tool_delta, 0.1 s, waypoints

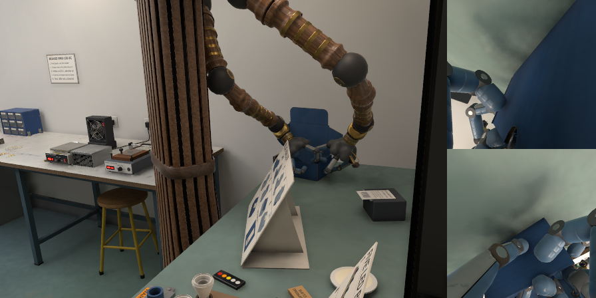R 431 589 1645, -43 83 35, -76 -54 36, 14, tips 0 1 178, 34 0 132, 0 35 131, -103 2 178. L 382 589 1649, 55 70 -46, -31 68 67, 15, tips 0 0 179, 37 -1 133, 0 -35 132, -34 0 132. Base. Camera 629, -1 27 96, 100 5 0

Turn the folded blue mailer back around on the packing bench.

R520499497500497505500t500501499i500500500m500499501r510494503 L513492504503509509501t500501501i494502498m500500500r500500500 B500500500
